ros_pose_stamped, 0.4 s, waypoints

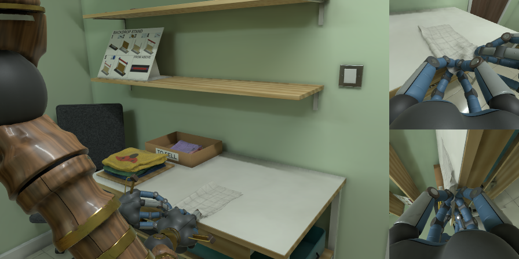R 663 -87 14, 90 35 -26, -43 61 -67, 2, tips 0 -11 177, 13 3 178, 2 11 177, -11 -2 177. L 663 11 14, 79 -54 -30, -20 -68 70, 2, tips 0 12 177, 11 3 175, -2 -10 176, -13 -1 177. Base. Camera -101 -721 617, 76 59 -28, 61 -79 -4
right_pose: {position: {x: 0.6634, y: -0.0871, z: 0.0143}, orientation: {x: -0.426, y: 0.669, z: -0.116, w: 0.598}}
right_gripper: {position: 0.0022}
right_thumb: {thumb_x: 0.0000, thumb_y: -0.0108, thumb_z: 0.1774}
right_index: {index_x: 0.0131, index_y: 0.0027, index_z: 0.1775}
right_middle: {middle_x: 0.0021, middle_y: 0.0110, middle_z: 0.1774}
right_ring: {ring_x: -0.0106, ring_y: -0.0016, ring_z: 0.1773}
left_pose: {position: {x: 0.6629, y: 0.0110, z: 0.0143}, orientation: {x: 0.800, y: 0.093, z: 0.448, w: 0.388}}
left_gripper: {position: 0.0023}
left_thumb: {thumb_x: 0.0000, thumb_y: 0.0119, thumb_z: 0.1771}
left_index: {index_x: 0.0112, index_y: 0.0033, index_z: 0.1753}
left_middle: {middle_x: -0.0024, middle_y: -0.0100, middle_z: 0.1760}
left_ring: {ring_x: -0.0125, ring_y: -0.0015, ring_z: 0.1773}
base: {forward: 0.0000, left: 0.0000, turn_left: 0.000}

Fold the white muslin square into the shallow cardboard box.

right_pose: {position: {x: 0.6680, y: -0.0867, z: 0.0448}, orientation: {x: -0.392, y: 0.698, z: -0.104, w: 0.591}}
right_gripper: {position: 0.0000}
right_thumb: {thumb_x: 0.0000, thumb_y: 0.0106, thumb_z: 0.1628}
right_index: {index_x: -0.0186, index_y: 0.0001, index_z: 0.1546}
right_middle: {middle_x: 0.0002, middle_y: -0.0200, middle_z: 0.1544}
right_ring: {ring_x: 0.0204, ring_y: 0.0002, ring_z: 0.1543}
left_pose: {position: {x: 0.6689, y: 0.0115, z: 0.0463}, orientation: {x: 0.775, y: 0.162, z: 0.428, w: 0.436}}
left_gripper: {position: 0.0004}
left_thumb: {thumb_x: 0.0000, thumb_y: -0.0081, thumb_z: 0.1632}
left_index: {index_x: -0.0147, index_y: 0.0003, index_z: 0.1563}
left_middle: {middle_x: -0.0003, middle_y: 0.0180, middle_z: 0.1550}
left_ring: {ring_x: 0.0184, ring_y: -0.0004, ring_z: 0.1553}
base: {forward: -0.0002, left: 0.0000, turn_left: 0.000}
